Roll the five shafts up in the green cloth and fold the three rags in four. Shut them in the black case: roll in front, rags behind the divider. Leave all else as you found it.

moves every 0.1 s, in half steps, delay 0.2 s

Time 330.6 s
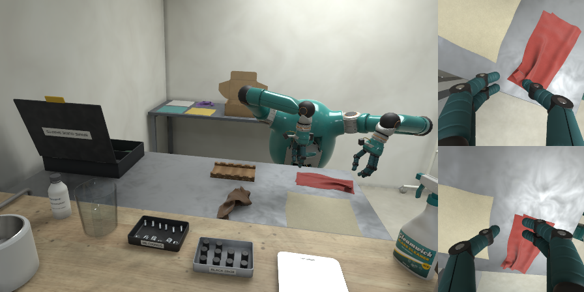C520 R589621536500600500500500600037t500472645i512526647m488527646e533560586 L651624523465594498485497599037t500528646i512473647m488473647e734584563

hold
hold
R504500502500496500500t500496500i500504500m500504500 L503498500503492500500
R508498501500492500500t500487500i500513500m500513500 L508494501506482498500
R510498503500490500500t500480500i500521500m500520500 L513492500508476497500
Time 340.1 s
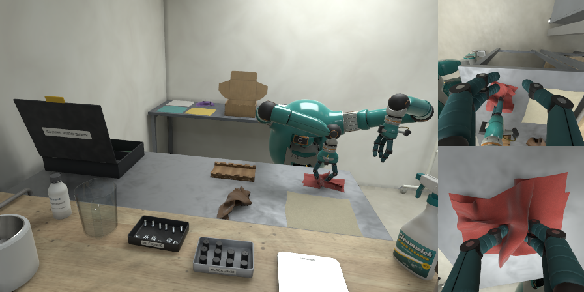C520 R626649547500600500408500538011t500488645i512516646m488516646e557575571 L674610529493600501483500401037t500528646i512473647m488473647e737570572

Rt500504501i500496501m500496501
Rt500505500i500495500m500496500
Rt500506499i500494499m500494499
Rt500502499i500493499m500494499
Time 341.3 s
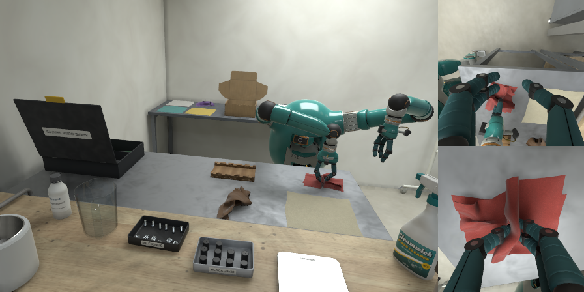C520 R626649547500600500408500538000t500491646i512510647m488508647e557574571 L674610529493600501483500401037t500528646i512473647m488473647e737570572

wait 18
R499500498t500513494i500491496m500491496
R500492500i500490496
R500484500t500513494
R500480500
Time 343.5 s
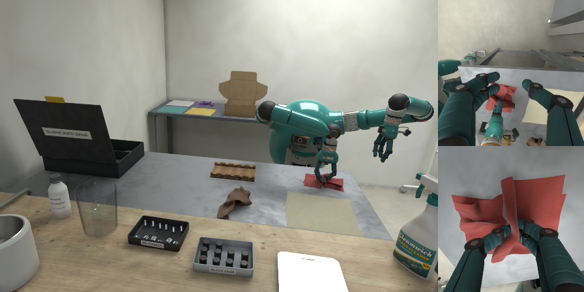C520 R626648547500600500408500538000t500492646i512509647m488508647e557574571 L674610529493600501483500401037t500528646i512473647m488473647e737570572

R500478500
R500476500
R500476500
R500476500
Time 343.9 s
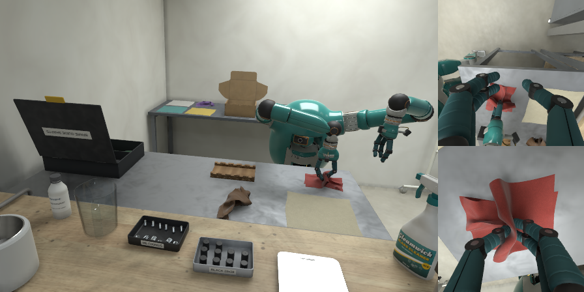C520 R626644547500600500408500538000t500492646i512509647m488508647e556572571 L674610529493600501483500401037t500528646i512473647m488473647e737570572

R500478500
R500478500
R499478498
R499480498
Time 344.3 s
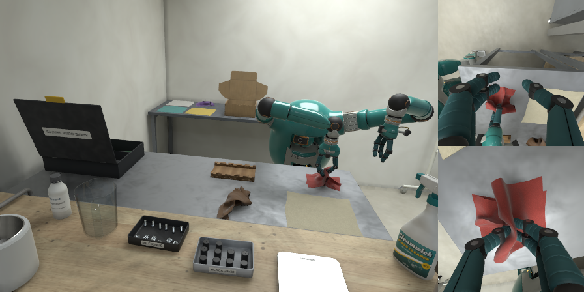C520 R626639547500600500408500538000t500493646i512509647m488508647e556570572 L674610529493600501483500401037t500528646i512473647m488473647e737570572

R500484500
R500486500
R500492500
hold
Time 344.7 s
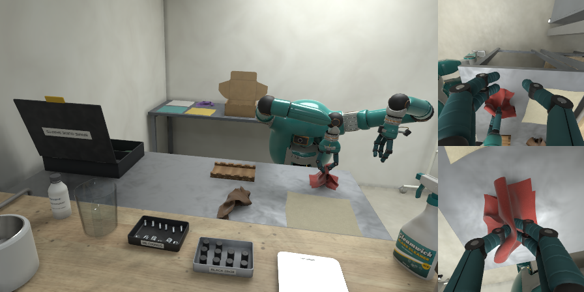C520 R626635547500600500408500538000t500493646i512509647m488508647e556568573 L674610529493600501483500401037t500528646i512473647m488473647e737570572

hold
hold
R500490500
R498478501
R498470501
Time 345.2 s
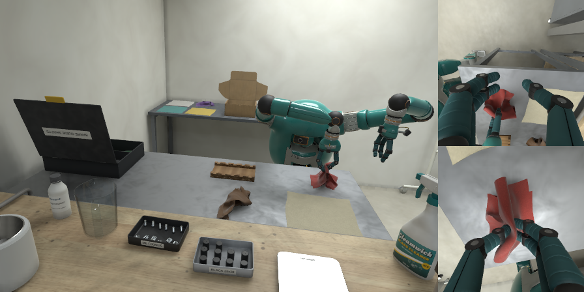C520 R626634547500600500408500538000t500493646i512509647m488508647e556568573 L674610529493600501483500401037t500528646i512473647m488473647e737570572

R498468501
R497466500
R497464500500498500500
R497464500
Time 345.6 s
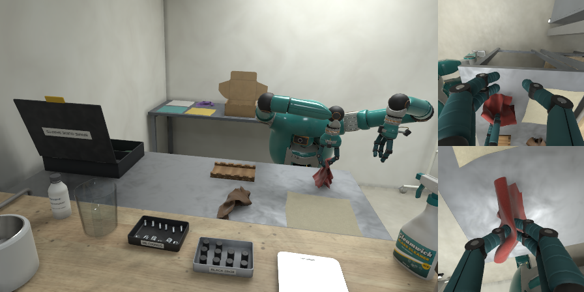C520 R625627547500600500408500538000t500493646i512509647m488508647e556565574 L674610529493600501483500401037t500528646i512473647m488473647e737570572

R496466501e500480510
R493468501500498500500
R488468501500496500500
R481468502500496500500
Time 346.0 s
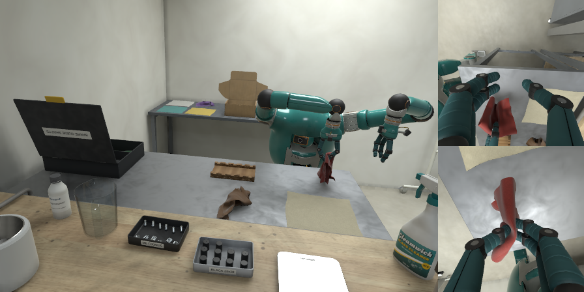C520 R624619547500600500407500537000t500493646i512509647m488508647e555561576 L674610529493600501483500401037t500528646i512473647m488473647e737570571

R474466500501494502500
R467466500500492500500
R463468501500492500500
R458472502500494500500
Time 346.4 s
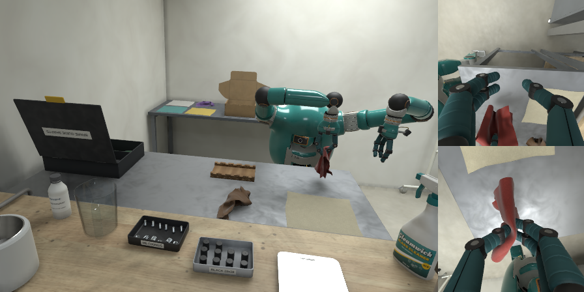C520 R619612547500600500405500533000t500493646i512509647m488508647e551559579 L674610529493600501483500401037t500528646i512473647m488473647e737570571

R458474502501492502500
R458478502501492502500
R458482502500494500500
R456488502500494500500
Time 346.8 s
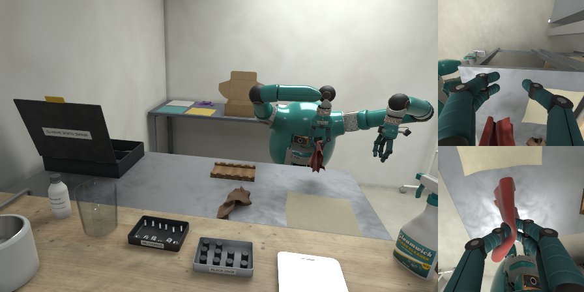C520 R610606548500600500404500527000t500493646i512509647m488508647e544558582 L674610529493600501483500401037t500528646i512473647m488473647e737570572

R456492502500494500500e464498518
R456494502500494500500e466498519
R454494503500494500500e465502517
R451494503501494502500e465504517
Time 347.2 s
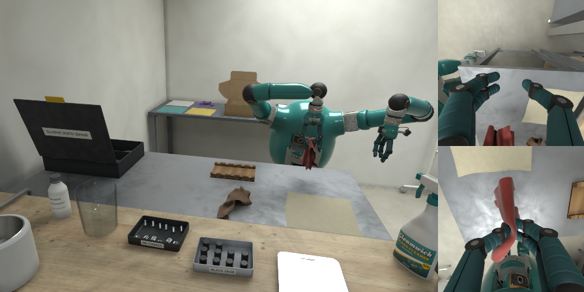C520 R601604548500600500403500523000t500493646i512509647m488508647e537557585 L674610529493600501483500401037t500528646i512473647m488473647e737570571

R450494501
R453496501500496500500
R457496503500496500500
R461496502500496500500
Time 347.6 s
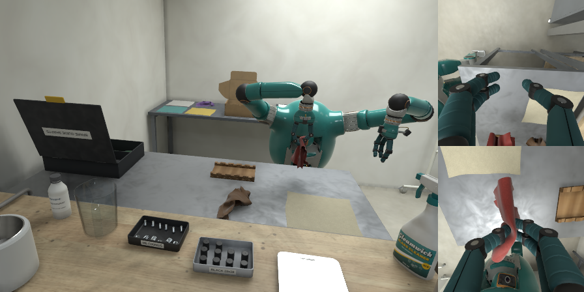C520 R590603549500600500402500520000t500493646i512509647m488508647e529559589 L674610529493600501483500401037t500528646i512473647m488473647e737570572

R470498501500496500500
R483498501
hold
R500500500 L500500500
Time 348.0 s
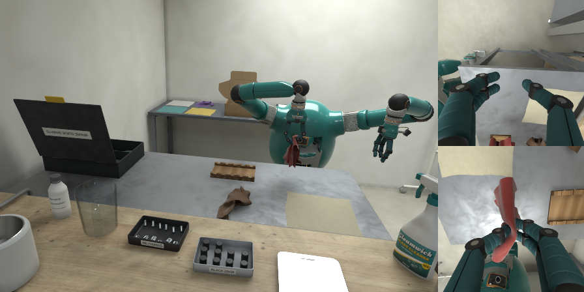C520 R584603550500600500401500517000t500493646i512509647m488508647e524560592 L674610529493600501483500401037t500528646i512473647m488473647e737570572

hold
hold
hold
hold
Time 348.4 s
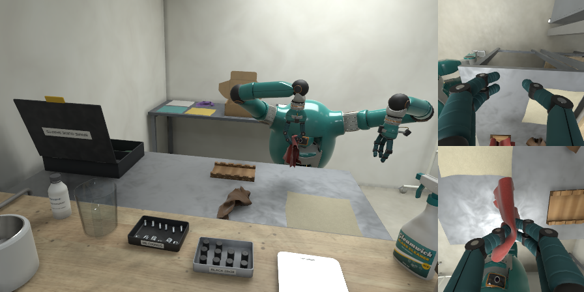C520 R584603550500600500401500517000t500493646i512509647m488508647e524560592 L674610529493600501483500401037t500528646i512473647m488473647e737570571

hold
hold
hold
hold
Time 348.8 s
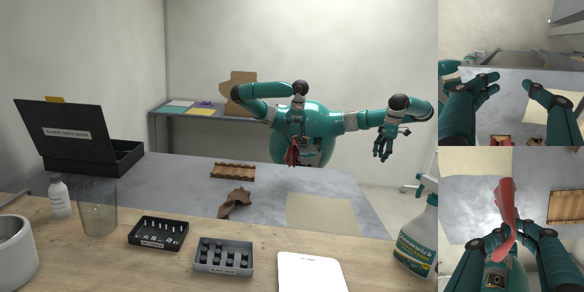C520 R584603550500600500401500517000t500493646i512509647m488508647e524560592 L674610529493600501483500401037t500528646i512473647m488473647e737570571

hold
hold
hold
hold
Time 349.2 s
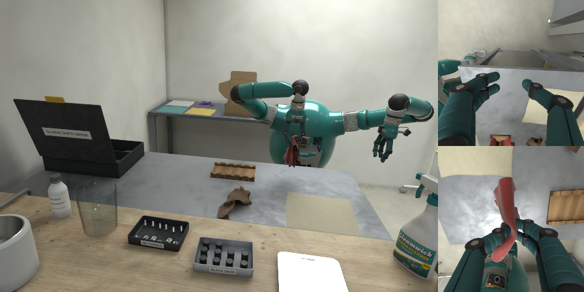C520 R584603550500600500401500517000t500493646i512509647m488508647e524560592 L674610529493600501483500401037t500528646i512473647m488473647e737570571

B500499500
B500497500
B500494500
B500492500
B501490500
B501488500
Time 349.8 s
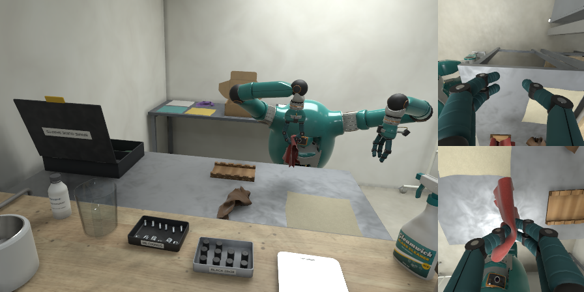C520 R582603550500600500401500517000t500493646i512509647m488508647e522560592 L672610529493600501483500401037t500528646i512473647m488473647e734570572

B501486500
B501484500
B501482500
B501480501
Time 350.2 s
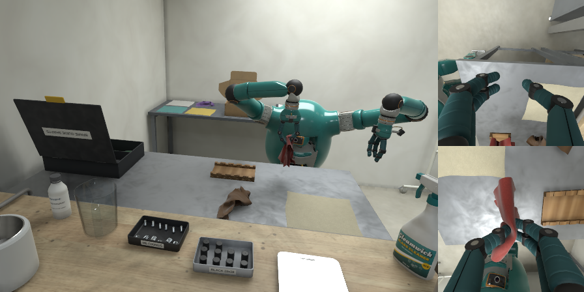C520 R576603550500600500401500517000t500493646i512509647m488508647e516560593 L666610530493600501483500401037t500528646i512473647m488473647e729570572

B501478501
B501476500
B501475500
B501473500
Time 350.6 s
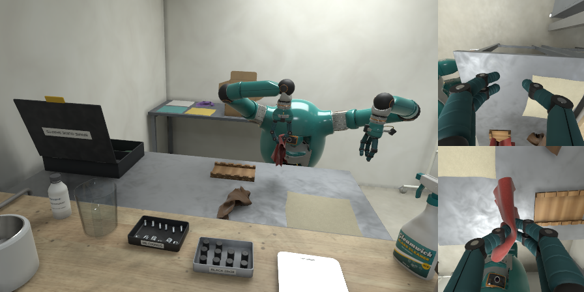C520 R567603552500600500401500517000t500493646i512509647m488508647e507560594 L657610531493600501483500401037t500528646i512473647m488473647e719570574

B501471500
B501470500
B501468501
B502467501
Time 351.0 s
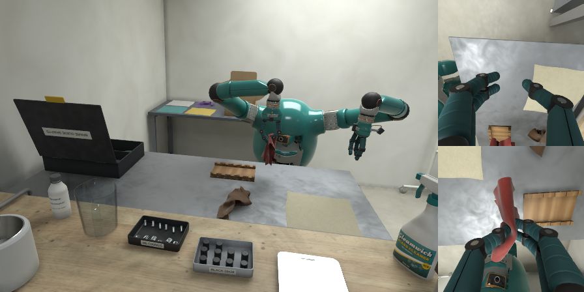C520 R554603553500600500401500517000t500493646i512509647m488508647e495560596 L645610533493600501483500401037t500528646i512473647m488473647e707570576

B502466501
B502464500
B501463500
B501462500
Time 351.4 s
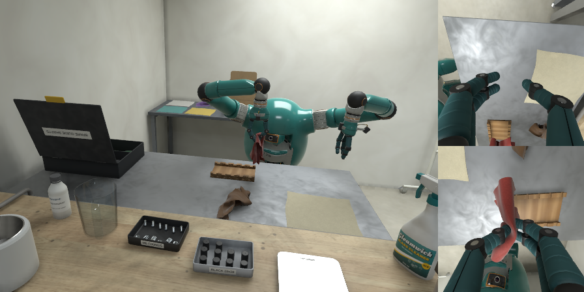C520 R540603555500600500401500517000t500493646i512509647m488508647e481560597 L631610535493600501483500401037t500528646i512473647m488473647e693570578

B502461501
B502461501
B502461500
B502460500
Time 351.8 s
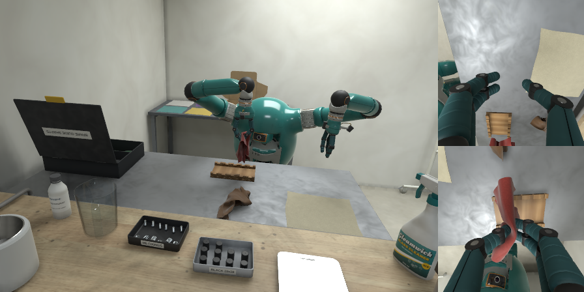C520 R524603557500600500401500517000t500493646i512509647m488508647e464560599 L614610537493600501483500401037t500528646i512473647m488473647e677570580

B502459500
B502459501
B502459501
B502459501
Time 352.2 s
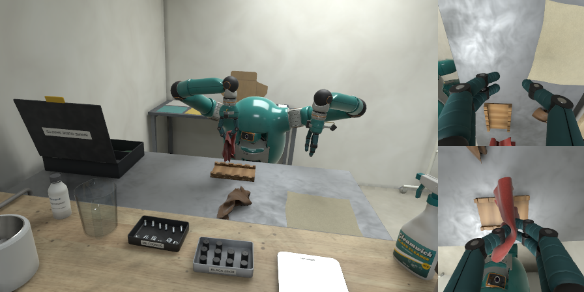C520 R506603560500600500401500517000t500493646i512509647m488508647e447560602 L597610539493600501484500401037t500528646i512473647m488473647e659570582

B502459500
B502459500
B502460500
B501460501
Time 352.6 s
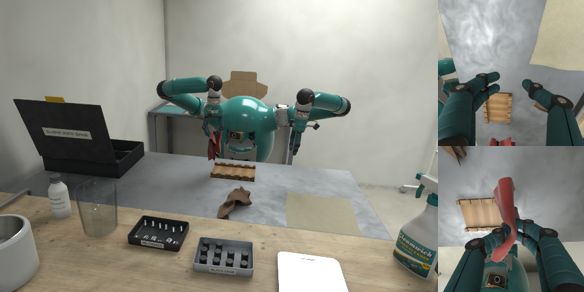C520 R491603561500600500401500516000t500493646i512509647m488508647e434560603 L582610541493600501484500401037t500528646i512473647m488473647e646570584

B501461501
B502461501
B502462500
B502463500
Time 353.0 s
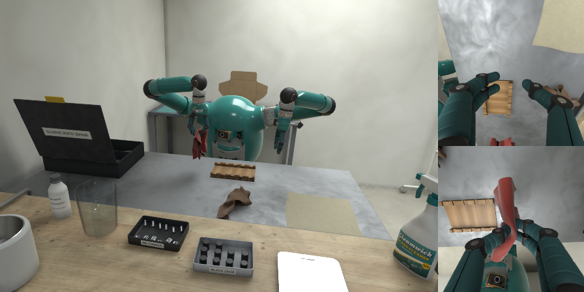C520 R473603564500600500401500516000t500493646i512509647m488508647e413560606 L563610544493600501484500401037t500528646i512473647m488473647e625570587

B502465500
B502466501
B501466501
B501468500
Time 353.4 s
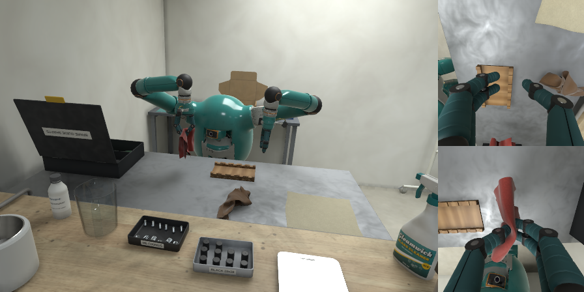C520 R457603566500600500401500516000t500493646i512509647m488508647e397560607 L548610546493600501484500401037t500528646i512473647m488473647e610570589

B501470500
B501471500
B501473500
B502475500
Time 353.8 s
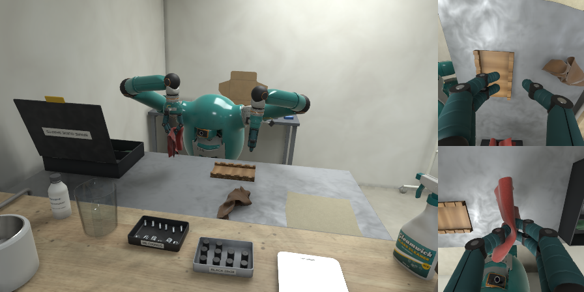C520 R444603567500600500401500516000t500493646i512509647m488508647e384560609 L535610548493600501484500401037t500528646i512473647m488473647e597570591

B502476501
B501478501
B500480500
B501482500
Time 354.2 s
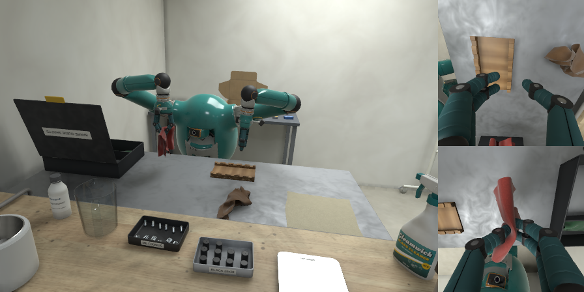C520 R434603568500600500401500516000t500493646i512509647m488508647e374560610 L524610549493600501484500401037t500528646i512473647m488473647e586570592

B501483500
B501486500
B500488500
B500490500
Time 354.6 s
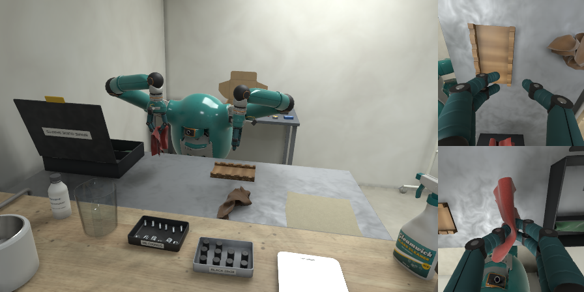C520 R426603569500600500401500516000t500493646i512509647m488508647e367560611 L517610550493600501484500401037t500528646i512473647m488473647e579570593

B500493500
B500495500
hold
hold
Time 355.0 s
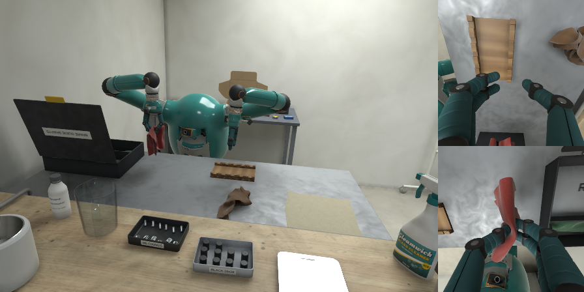C520 R423603570500600500401500516000t500493646i512509647m488508647e363560612 L514610550493600501484500401037t500528646i512473647m488473647e576570594

hold
hold
hold
hold
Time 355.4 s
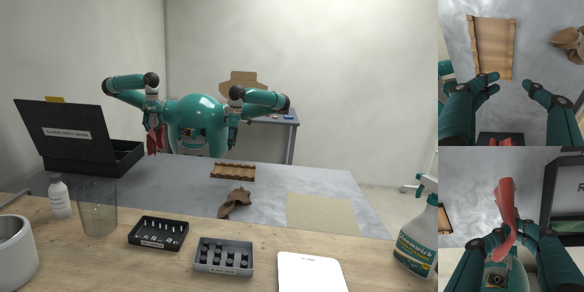C520 R423603570500600500401500516000t500493646i512509647m488508647e363560612 L514610550493600501484500401037t500528646i512473647m488473647e576570594

hold
hold
hold
hold
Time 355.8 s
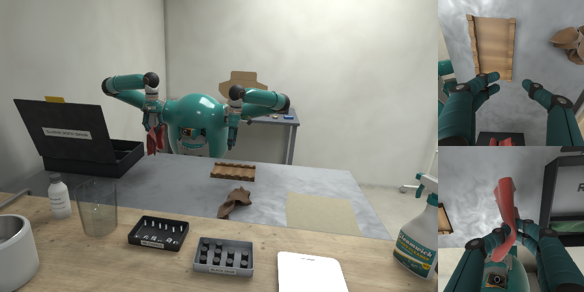C520 R423603570500600500401500516000t500493646i512509647m488508647e363560612 L514610550493600501484500401037t500528646i512473647m488473647e576570594

hold
hold
hold
hold
R482500509500508500500
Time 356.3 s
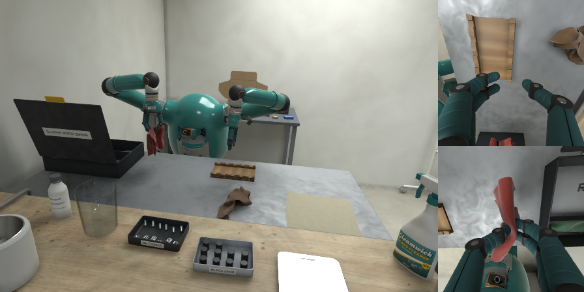C520 R423603570500600500401500516000t500493646i512509647m488508647e363560612 L514610550493600501484500401037t500528646i512473647m488473647e576570594

R464498518500516500500
R450496524500522500500
R446496525500524500500
R443498527500526500500
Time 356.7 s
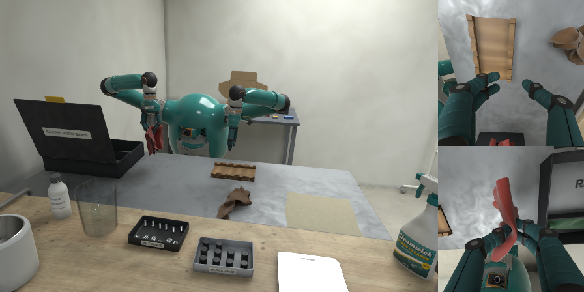C520 R419603572500600500402500522000t500493646i512509647m488508647e360560614 L514610550493600501484500401037t500528646i512473647m488473647e576570594

R438498528501528502500m500491496
R437496529501530502500
R435496531500530500500e459504555
R435498531500530500500e462504558
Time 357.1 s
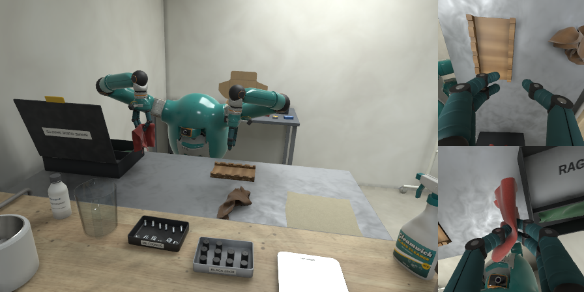C520 R405602578500600500409500542000t500493646i512509647m488508647e349562626 L514610550493600501484500401037t500528646i512473647m488473647e576570594

R437498529500528500500
R438498528501528502500
R443498527501526502500
R444500526501526502500
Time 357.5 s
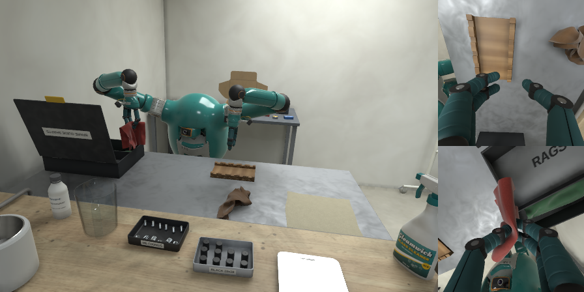C520 R392601585500600500421501561000t500493646i512509647m488508647e341564638 L514610550493600501484500401037t500528646i512473647m488473647e576570594

R444502526501526502500
R444502526500526503500
R445502528500526503500
R447502526500526503500
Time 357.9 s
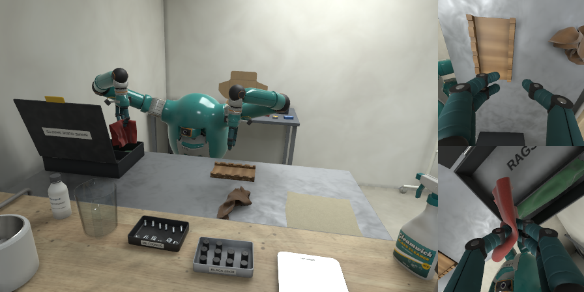C520 R379602591499600500435500576000t500493646i512509647m488508647e336567648 L514610550493600501484500401037t500528646i512473647m488473647e576570594

R446502525501526504500
R446504525501526504500
R446504525500528503500
R446504525500526503500
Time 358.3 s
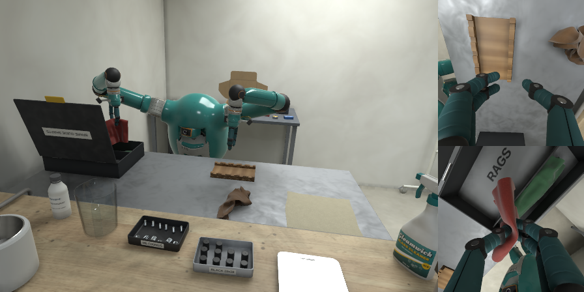C520 R368602596497600500451498587000t500493646i512509647m488508647e332571657 L514610550493600501484500401037t500528646i512473647m488473647e576570594

R446504525500526503500
R444506523500526503500
R443506522500526503500
R440508521500528503500
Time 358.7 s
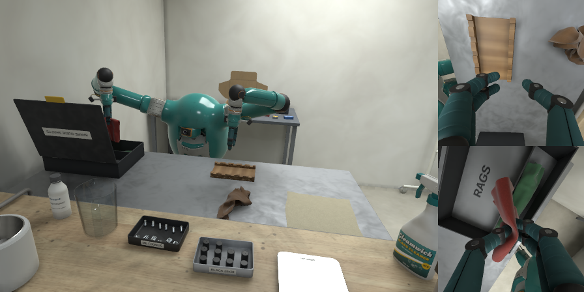C520 R357603601496600500466498594000t500493646i512509647m488508647e331574663 L514610550493600501484500401037t500528646i512473647m488473647e576570594

R440510521500528503500
R438516521498528501500
R436518522498530501500
R436522522500530503500e498520530
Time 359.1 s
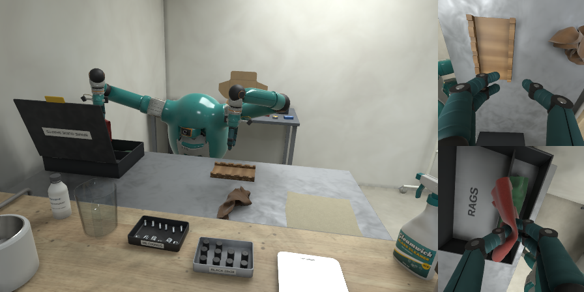C520 R343605607494600501489498599000t500493646i512509647m488508647e330577673 L514610550493600501484500401037t500528646i512473647m488473647e576570594

R441522518498528504500
R448518515497524502500
R457514513498520501500
R476508508
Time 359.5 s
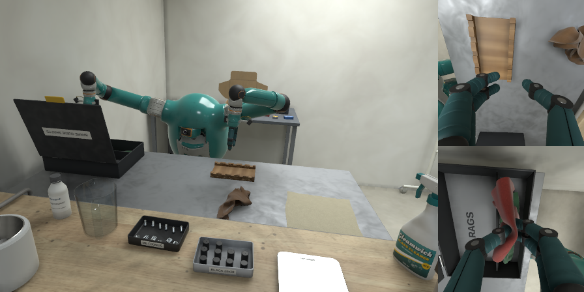C520 R330610611493600501510500599000t500493646i512509647m488508647e330581679 L514610550493600501484500401037t500528646i512473647m488473647e576570594

hold
hold
R502500499
hold
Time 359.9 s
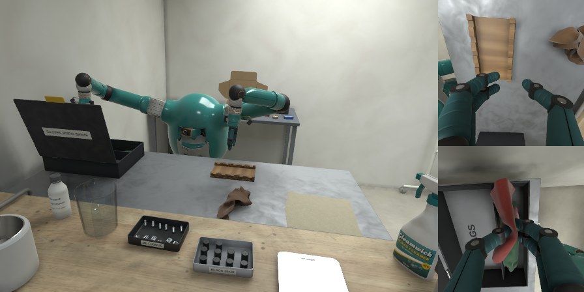C520 R325611613493600501517500599000t500493646i512509647m488508647e330581681 L514610550493600501484500401037t500528646i512473647m488473647e576570594

hold
hold
R500500500
hold
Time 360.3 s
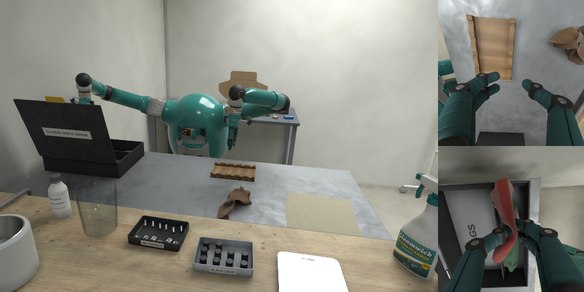C520 R325611612493600501517500599000t500493646i512509647m488508647e330581681 L514610550493600501484500401037t500528646i512473647m488473647e576570594

hold
R500500500500502500500
hold
hold
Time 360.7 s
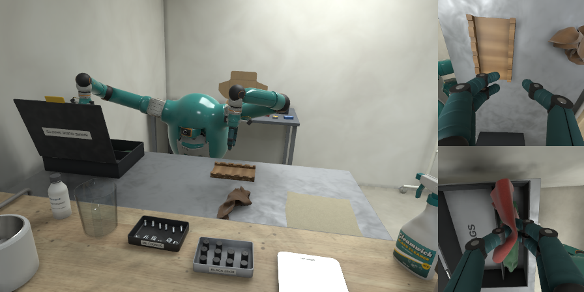C520 R325611612493600501517500599000t500493646i512509647m488508647e330581681 L514610550493600501484500401037t500528646i512473647m488473647e576570594

hold
hold
hold
hold
hold
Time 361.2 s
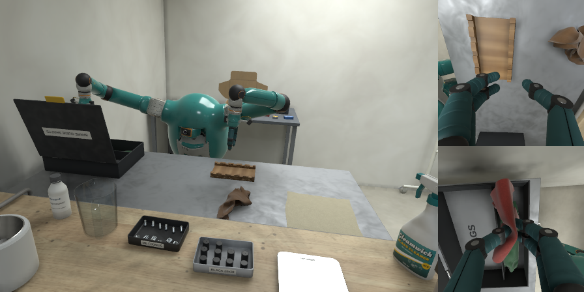C520 R325611612493600501518500598000t500493646i512509647m488508647e330581681 L514610550493600501484500401037t500528646i512473647m488473647e576570594

R506510508
R512520516
R515526519
R512528516
R507530509
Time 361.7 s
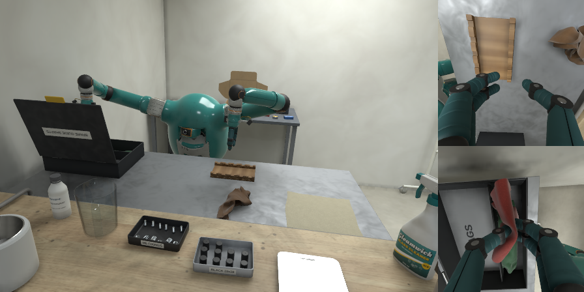C520 R328615615493600501517500598000t500493646i512509647m488508647e330582684 L514610550493600501484500401037t500528646i512473647m488473647e576570594

R502530503
R500528500
R500526497
R499522493
